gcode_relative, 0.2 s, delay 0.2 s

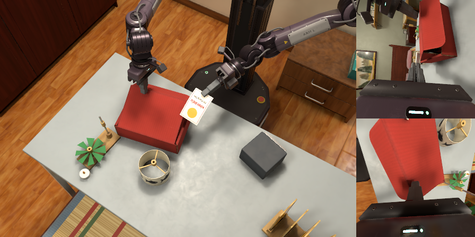R 581 -94 163, 20 8 -98, 98 2 21, 0. L 486 109 184, 88 -36 -33, -34 2 -94, 0. Base. Camera 1103 429 1205, -41 -29 -87, -55 83 -2

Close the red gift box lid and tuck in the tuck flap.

T1 G91 G1 X0.0 Y-0.4 Z-0.1
T2 G91 G1 X1.8 Y-45.1 Z-8.6 A0.2 B-0.1 C1.8 S0.1
